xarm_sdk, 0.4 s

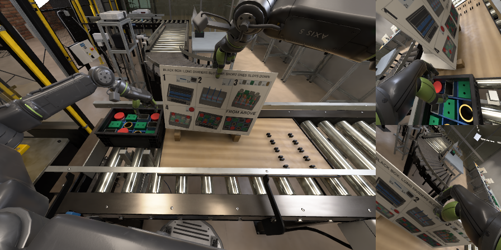R 561 -12 351, 10 3 -99, 97 20 10, 0, tips 15 40 124, 24 54 124, 7 51 125, -10 43 56, -22 42 51. L 507 279 164, 1 -1 -100, -61 79 -1, 40, tips 15 -9 125, 15 -84 126, 7 -43 74, -10 -40 66, -21 -39 60. Base. Head 10 47. Camera 103 16 557, 67 12 -73, 17 -98 0
right.set_servo_cartesian([561.1, -12.2, 351.0, 174.2, -0.5, 101.6])
right.set_gripper_position(0)
right.move_thumb(15.3, 40.3, 123.6)
right.move_index(24.1, 54.2, 124.0)
right.move_middle(7.5, 51.5, 125.1)
right.move_ring(-10.5, 43.4, 55.5)
right.move_little(-22.0, 42.2, 50.5)
left.set_servo_cartesian([507.1, 279.2, 164.4, -179.2, 0.2, -142.6])
left.set_gripper_position(351)
left.move_thumb(15.3, -9.3, 124.7)
left.move_index(14.8, -84.3, 125.6)
left.move_middle(6.5, -43.5, 74.1)
left.move_ring(-10.1, -39.9, 66.3)
left.move_little(-21.2, -38.9, 59.8)
base.move(0.0, 0.0, 0.0)
head.move(10.0, 46.9)

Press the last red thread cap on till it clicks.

right.set_servo_cartesian([564.9, -16.6, 330.6, 174.4, -0.4, 103.6])
right.move_thumb(16.3, 64.3, 112.6)
right.move_index(21.4, 44.4, 119.2)
right.move_middle(4.2, 36.0, 115.6)
right.move_ring(-10.3, 42.9, 55.8)
right.move_little(-21.6, 42.2, 50.4)
left.set_servo_cartesian([507.0, 278.5, 164.6, -179.2, 0.2, -142.6])
left.move_thumb(14.9, -9.0, 124.7)
left.move_index(14.9, -84.4, 125.5)
left.move_middle(6.5, -43.5, 74.3)
left.move_ring(-10.2, -39.8, 66.3)
left.move_little(-20.9, -38.9, 59.7)
base.move(0.0, 0.1, 0.0)
